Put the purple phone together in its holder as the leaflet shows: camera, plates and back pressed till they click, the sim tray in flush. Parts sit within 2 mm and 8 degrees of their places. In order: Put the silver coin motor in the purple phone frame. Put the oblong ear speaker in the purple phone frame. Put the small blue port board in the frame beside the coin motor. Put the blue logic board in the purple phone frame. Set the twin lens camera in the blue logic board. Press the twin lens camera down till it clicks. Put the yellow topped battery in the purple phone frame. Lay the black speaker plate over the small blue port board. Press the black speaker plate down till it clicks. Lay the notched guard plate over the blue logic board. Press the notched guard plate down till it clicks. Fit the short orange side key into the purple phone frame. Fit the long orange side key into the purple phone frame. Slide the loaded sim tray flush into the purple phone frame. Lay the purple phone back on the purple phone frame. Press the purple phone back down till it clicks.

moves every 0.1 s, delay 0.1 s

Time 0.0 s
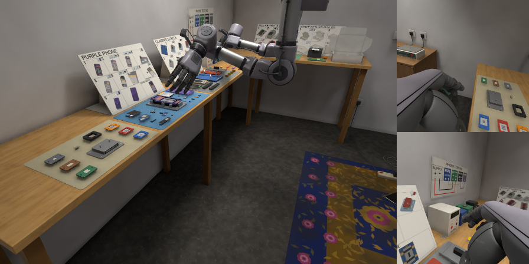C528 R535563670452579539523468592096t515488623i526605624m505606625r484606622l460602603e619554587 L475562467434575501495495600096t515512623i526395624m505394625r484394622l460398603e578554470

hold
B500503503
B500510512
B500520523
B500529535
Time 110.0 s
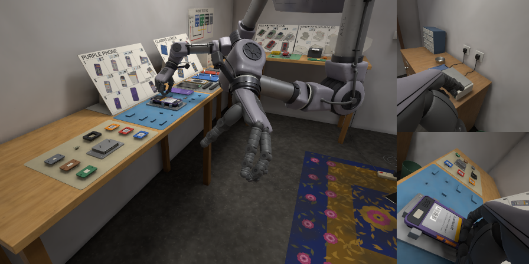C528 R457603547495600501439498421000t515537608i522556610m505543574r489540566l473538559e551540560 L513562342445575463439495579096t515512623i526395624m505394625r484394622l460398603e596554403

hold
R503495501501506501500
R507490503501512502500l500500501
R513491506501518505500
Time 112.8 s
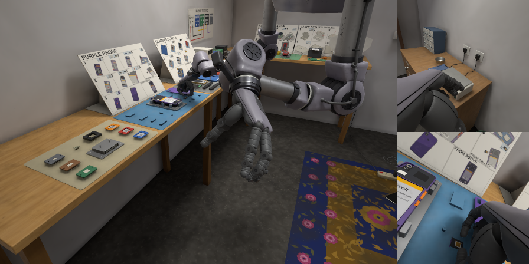C528 R482612560503600493425507566008t515530608i522562610m505543574r489540566l473538560e581548548 L513562342445575463439495579096t515512623i526395624m505394625r484394622l460398603e596554403

R498506498500501500500
R500505500
R500504500
hold
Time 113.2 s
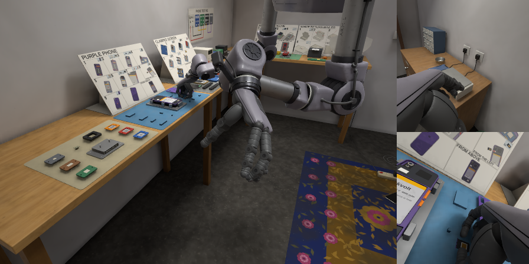C528 R482614559502600493425507566008t515530608i522562609m505543574r489540566l473538560e580549547 L513562342445575463439495579096t515512623i526395624m505394625r484394622l460398603e596554403

hold
Rt501503500i500499500
Rt501506500i500496500
hold
Ri500496500
Rt500498500i500500501
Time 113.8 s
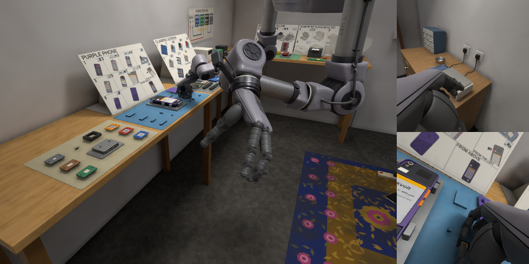C528 R482614559502600493425506566002t516535608i522559609m505543574r489540566l473538560e580549547 L513562342445575463439495579096t515512623i526395624m505394625r484394622l460398603e596554403

Rt500502498i500497498m500500499r500500499l500500499
Rt501506496i500493496m500500497r500500497l500500497
Rt501510495i499490494
Ri499490495m500500497r500500497
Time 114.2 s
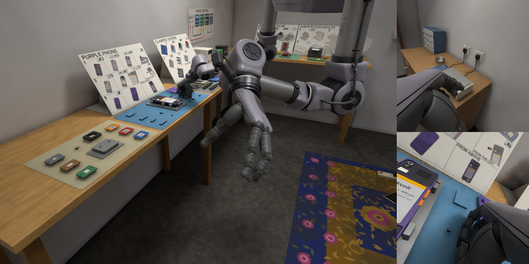C528 R482614559502600493425507566002t516534608i522559609m505544573r489540565l473538559e580549547 L513562342445575463439495579096t515512623i526395624m505394625r484394622l460398603e596554403

Rm500500497r500500497l500500498
Rm500500497l500500498
Rm500500497r500500497l500500498
Rm500500497l500500498
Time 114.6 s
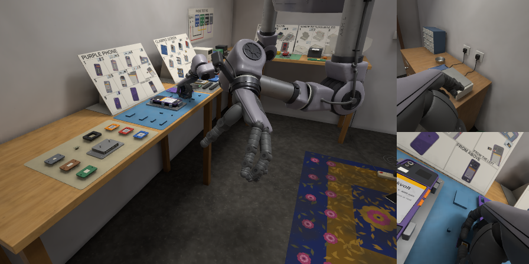C528 R482614559502600493425507566002t515534608i522558609m505544568r489540561l473538555e580549547 L513562342445575463439495579096t515512623i526395624m505394625r484394622l460398603e596554403

Rm500500497r500501497l500501498
R500499500
R500496499m500500497r500501498l500501498
R499489499500499501500
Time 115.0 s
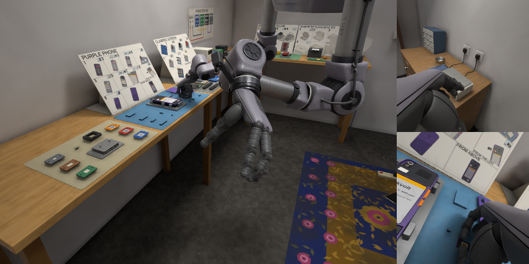C528 R482614559503600493426507566002t515534608i522558609m505544565r488541558l473539553e580549547 L513562342445575463439495579096t515512623i526395624m505394625r484394622l460398603e596554403

R498481498501499503500
R493474493503499507500t502511495m500501499r500501499l500501499
R487472487505499511500
R481477481506498515500
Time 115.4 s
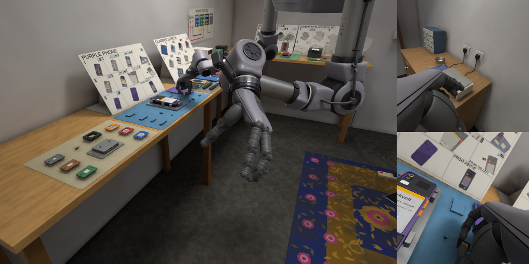C528 R480606558497600495425501566002t515534608i522558609m505544563r488542557l472539552e582548547 L513562342445575463439495579096t515512623i526395624m505394625r484394622l460398603e596554403

R477486478505498517500
R469494472503498513500
R463499468500497507500
R459500466498497501500
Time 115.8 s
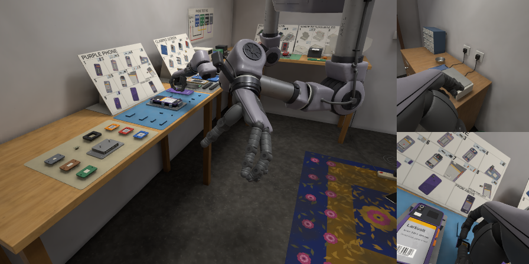C528 R470599549477597502425481563002t515534608i522558609m505545563r488542556l472540551e581552536 L514562342445575463439495579096t515512623i526395624m505394625r484394622l460398603e596554403

R461502469498498495500
R462504471497498489500
R465506474497498485500
R471509478498498487500
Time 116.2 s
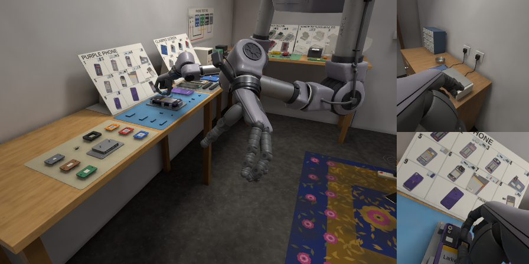C528 R453600536483599498422488561002t515534608i522558609m505545563r488542556l472540551e562554523 L513562342445575462439495579096t515512623i526395624m505394625r484394622l460398603e596554404

R478513481499498492500
R488515489500499496500
R496514497
R500508501
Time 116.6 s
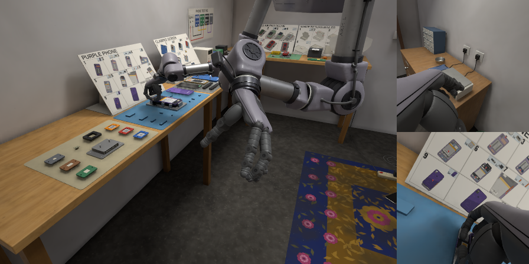C528 R444605528497600496419500559002t515534608i522558609m505545563r488542556l472540551e547551516 L513562342445575462439495579096t515512623i526395624m505394625r484394622l460398603e596554403

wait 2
R500500500
hold
R501500501
R502500501
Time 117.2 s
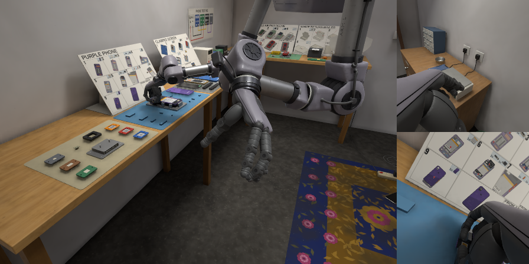C528 R444608528497600496419500559002t515534608i522558609m505545563r488542556l472540551e546551516 L513562342445575463439495579096t515512623i526395624m505394625r484394622l460398603e596554403

R503500502
R502500502
hold
R500501501
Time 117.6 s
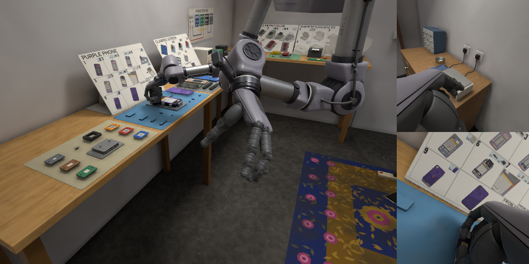C528 R444607529497600496419500559002t515534608i522558609m505545563r488542556l472540551e547551517 L513562342445575463439495579096t515512623i526395624m505394625r484394622l460398603e596554403

R500502501
R500502501t501508497i499493497r500501500
hold
R500499500t499497503i500501503m500499512r500497510l501497508
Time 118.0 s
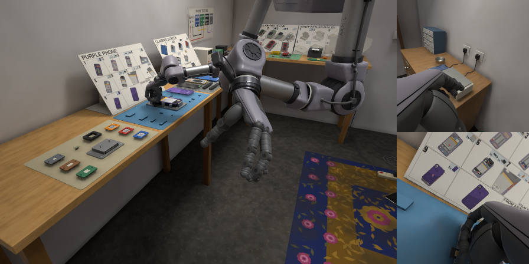C528 R444608529497600496419500559000t516541605i521552606m505545563r488543556l472540551e547551517 L513562342445575463439495579096t515512623i526395624m505394625r484394622l460398603e596554403

R501498500t499500503i500499503
Rt500502502i500498502
Rt500501500i500499500l500500502
Rt501505497i500495497m500500497r500501498l500501499
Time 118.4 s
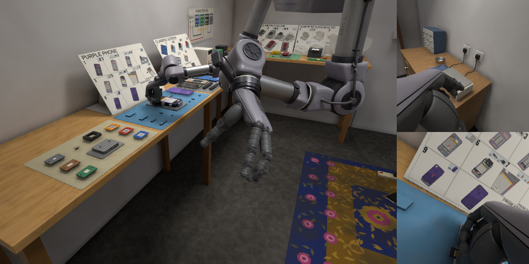C528 R445608529497600496419500559000t515540609i521552610m505543574r489540565l473537559e547551517 L513562342445575463439495579096t515512623i526395624m505394625r484394622l460398603e596554403

Rt501503498i500497498r500500497l500500498
R500500498502500499500t500499499i500502499m500500498r500500499l500500499
R500501497504500498500t500492501i501509501m500500502r500500501l500500501
R499502495506501497500t500489501i501512501m500500503r500500503l500500502
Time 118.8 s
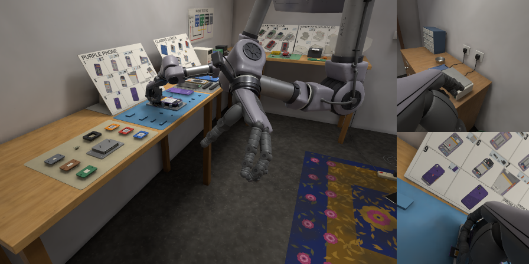C528 R445608529498600499419499559000t515539608i521554609m505543572r489540564l473537558e547551515 L513562342445575463439495579096t515512623i526395624m505394625r484394622l460398603e596554403

R500502496507501497500
R500501496508500497500t500495500
R501502496509500496500
R501503496510501495500
